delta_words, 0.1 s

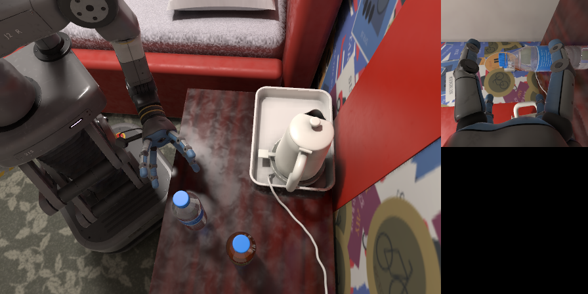R -144 613 222, 38 8 -92, 63 71 32, 126, tips 0 -73 123, 72 0 123, 0 72 123, -72 0 123. Camera 810, -5 91 41, 100 6 0

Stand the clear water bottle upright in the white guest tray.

R down 21 tipaway 0t500500500i500500500m500500500r500500500
